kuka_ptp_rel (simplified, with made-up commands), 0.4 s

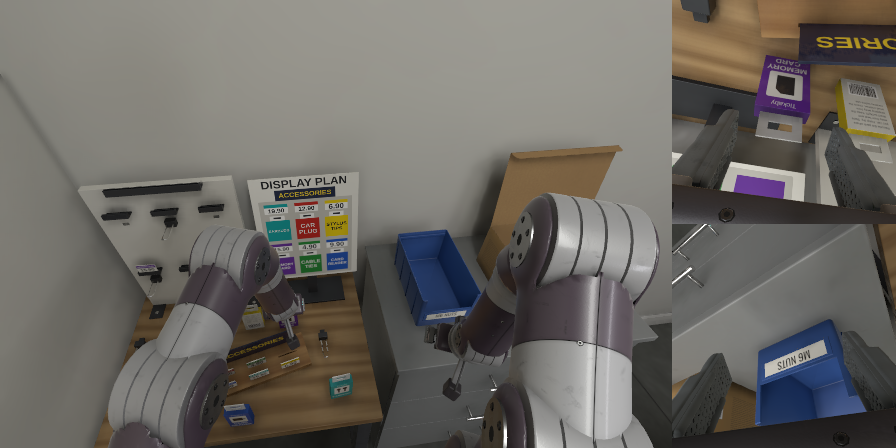R joints 24 1 45 129 -1 -23 0, 338 -313 975, 43 -19 -88, 40 92 0, 94. L joints -21 58 8 98 45 -16 -24, 544 55 865, 49 3 -87, -5 100 1, 74. Torso joints 772. Base. Camera 24 -13 1654, 73 -10 -68, -14 -99 0

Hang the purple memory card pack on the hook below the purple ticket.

R: PTP_REL {A1 0.10, A2 -0.08, A3 0.04, A4 0.10, A5 -0.15, A6 -0.10, A7 0.06}
L: PTP_REL {A1 0.62, A2 8.36, A3 -1.54, A4 -8.11, A5 1.82, A6 0.66, A7 -2.52}
L: GRIP(70.8)
